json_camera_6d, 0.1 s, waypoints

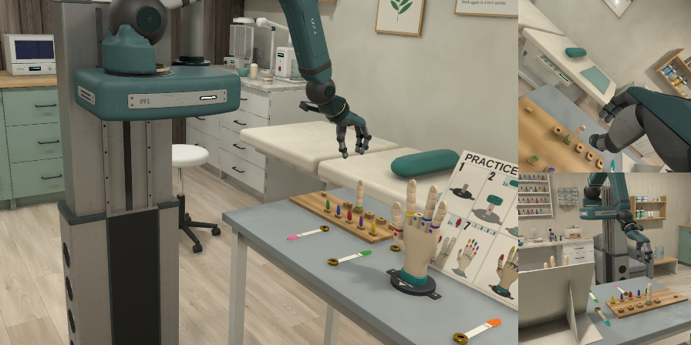R 263 -60 1456, 10 91 40, 83 -30 47, 35, tips 16 22 124, 21 72 126, 4 72 126. Base. Camera 587, 5 -95 -31
{"arm": {"position": [0.263, -0.060, 1.456], "rotation": [-0.547, -0.285, 0.787, 0.831, -0.300, 0.469], "gripper": 0.035, "thumb": [0.016, 0.022, 0.124], "index": [0.021, 0.072, 0.126], "middle": [0.004, 0.072, 0.126]}, "base": [0.000, 0.000, 0.000]}

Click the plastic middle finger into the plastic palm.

{"arm": {"position": [0.285, -0.036, 1.485], "rotation": [-0.556, -0.278, 0.783, 0.831, -0.209, 0.516], "gripper": 0.035, "thumb": [0.015, 0.022, 0.124], "index": [0.022, 0.072, 0.126], "middle": [0.004, 0.072, 0.126]}, "base": [-0.001, 0.000, 0.000]}
